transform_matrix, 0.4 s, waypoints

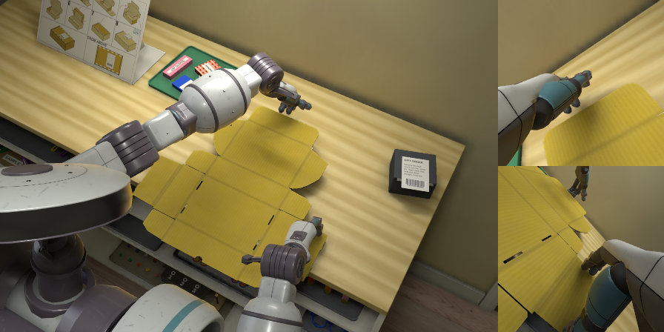R 604 -199 845, 24 -17 -96, 96 17 21, 112, tips 21 -5 152, 30 127 154, 5 127 154. L 961 73 879, -19 -1 -98, -98 0 19, 0, tips 84 -118 99, 33 -101 129, 7 -105 138. Base. Camera -182 -436 2206, 55 29 -78, 50 -87 3
right matrix: -0.130 0.963 0.235 0.604 0.970 0.173 -0.171 -0.199 -0.205 0.206 -0.957 0.845; gripper: 0.112; thumb: 0.021 -0.005 0.152; index: 0.030 0.127 0.154; middle: 0.005 0.127 0.154
left matrix: 0.001 -0.982 -0.190 0.961 -1.000 0.001 -0.013 0.073 0.013 0.190 -0.982 0.879; gripper: 0.000; thumb: 0.084 -0.118 0.099; index: 0.033 -0.101 0.129; middle: 0.007 -0.105 0.138
base: 0.000 0.000 0.000

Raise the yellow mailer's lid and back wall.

right matrix: -0.124 0.954 0.272 0.605 0.971 0.173 -0.165 -0.200 -0.204 0.244 -0.948 0.834; gripper: 0.109; thumb: 0.026 -0.005 0.152; index: 0.030 0.123 0.156; middle: 0.006 0.127 0.155
left matrix: 0.001 -0.983 -0.183 0.963 -1.000 0.001 -0.010 0.073 0.010 0.183 -0.983 0.843
